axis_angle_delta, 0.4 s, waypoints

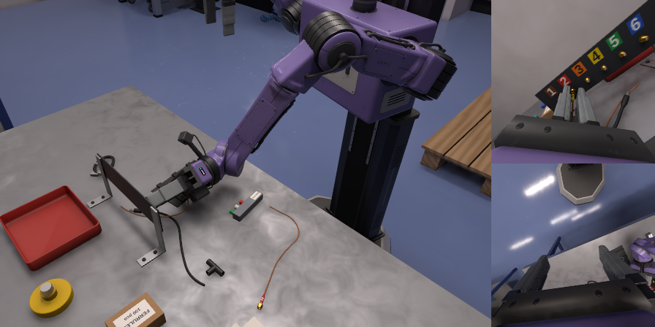R 393 -160 282, 0 0 -100, 0 100 0, 94. L 719 167 76, 97 23 0, 15 -62 -77, 14. Base. Camera 826 745 623, -38 -68 -63, -87 49 -1

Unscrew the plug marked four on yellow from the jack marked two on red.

right position: 0.0 0.0 0.0
left position: 0.1 0.0 0.1; rotation: 0.97 0.23 0.00 61.7
base: 0.0 0.0 0.0
